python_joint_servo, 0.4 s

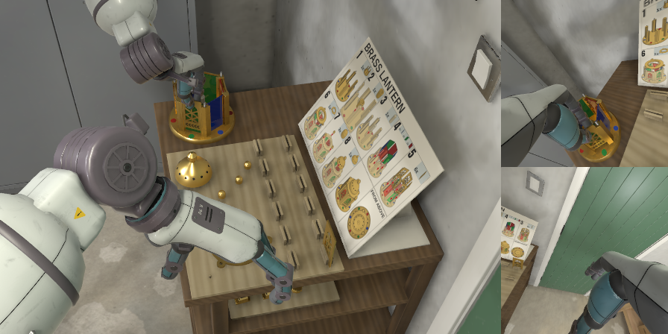R joints 79 97 -54 132 67 -81 64, 491 -488 428, 0 -1 -100, 90 -44 0, 119, tips 21 -14 152, 30 130 154, 6 130 155. L joints 100 39 -116 118 45 -96 138, 610 174 132, 7 4 -100, -63 -77 -8, 1, tips 22 -46 153, 30 -68 154, 6 -66 154. Torso joints 543. Base. Camera 382 -878 1109, 22 62 -75, 95 -32 2
right.servo_j([1.379, 1.687, -0.937, 2.309, 1.176, -1.415, 1.112])
right.gripper.move(0.119)
right.move_thumb(0.021, -0.014, 0.152)
right.move_index(0.030, 0.130, 0.154)
right.move_middle(0.006, 0.130, 0.155)
left.servo_j([1.752, 0.675, -2.018, 2.056, 0.782, -1.683, 2.417])
left.gripper.move(0.001)
left.move_thumb(0.022, -0.046, 0.153)
left.move_index(0.030, -0.068, 0.154)
left.move_middle(0.006, -0.066, 0.154)
torso.move(0.543)
base.move(0.000, 0.000, 0.000)

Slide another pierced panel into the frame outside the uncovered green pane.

left.servo_j([1.751, 0.675, -2.018, 2.057, 0.781, -1.682, 2.418])
left.gripper.move(0.018)
left.move_thumb(0.021, -0.037, 0.152)
left.move_index(0.030, -0.077, 0.154)
left.move_middle(0.006, -0.079, 0.154)
